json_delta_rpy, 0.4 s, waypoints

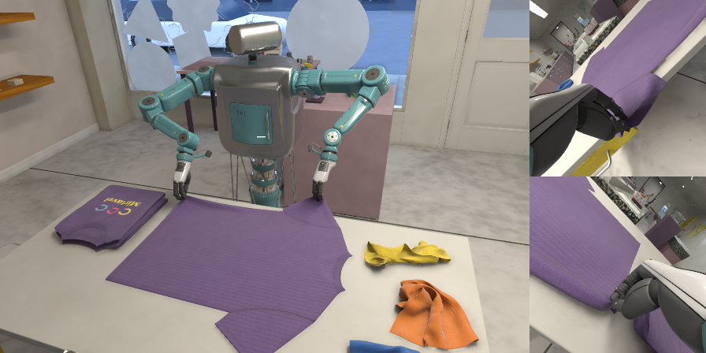R 560 -127 841, 1 0 -100, 100 1 1, 0, tips 10 45 121, 18 52 123, 4 58 125. L 428 382 848, 1 0 -100, -100 6 -1, 0, tips 17 -46 122, 23 -58 126, 3 -50 123. Base. Camera 1656 627 1618, -82 -31 -48, -33 94 -4

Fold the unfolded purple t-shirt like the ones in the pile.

{"right": {"position": {"x": -41.0, "y": -3.9, "z": 0.0}, "rotation": {"roll": 0.3, "pitch": -0.6, "yaw": 0.2}, "thumb": {"thumb_x": 9.6, "thumb_y": 25.1, "thumb_z": -13.3}, "index": {"index_x": 1.9, "index_y": -16.0, "index_z": -8.1}, "middle": {"middle_x": 1.1, "middle_y": -12.1, "middle_z": -5.4}}, "left": {"position": {"x": -41.0, "y": -3.9, "z": 0.0}, "rotation": {"roll": 0.2, "pitch": 0.2, "yaw": -3.3}, "grip": 0.01, "thumb": {"thumb_x": 1.9, "thumb_y": -26.1, "thumb_z": -14.9}, "index": {"index_x": -3.7, "index_y": 24.2, "index_z": -11.3}, "middle": {"middle_x": 1.0, "middle_y": 6.3, "middle_z": -3.4}}, "base": {"forward": 0.4, "left": -0.1, "turn_left": 0.0}}
